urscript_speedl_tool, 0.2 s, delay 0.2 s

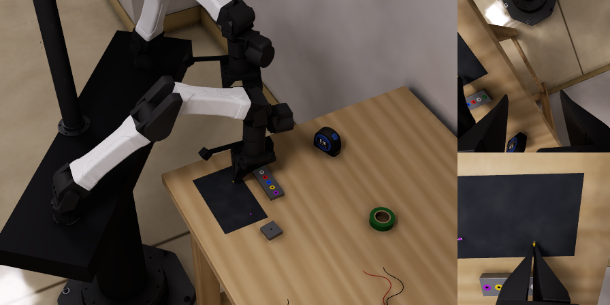R -18 1471 1325, -4 100 -1, -32 0 95, 2. L -42 1355 1516, 4 100 0, -8 1 100, 75. Camera 1497, -2 72 69, 100 3 0

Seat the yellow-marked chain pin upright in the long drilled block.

speedl(in_tool([-0.059, -0.032, -0.036, 0.00, -0.71, 0.08]), a=5) # right
rq_move(255) # right
speedl(in_tool([0.000, 0.000, 0.000, 0.00, 0.00, 0.00]), a=5) # left
rq_move(0) # left
